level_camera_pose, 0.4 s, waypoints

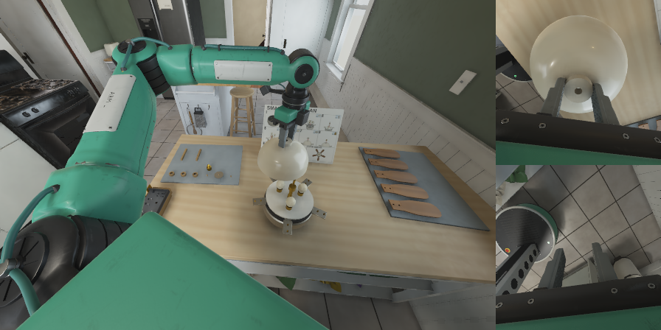R 581 378 -199, 0 100 0, 86 0 -52, 38. L 124 324 436, 0 100 0, 69 0 72, 38. Base. Head 30 45. Camera 679, 0 71 71, 100 0 0
R645594200500600500586500448038 L531581359500600500569500572038 B500500500 E500500

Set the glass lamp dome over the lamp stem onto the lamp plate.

R645594200500600500585500448038 L541596347500600499569500572028 B500500499 E498500
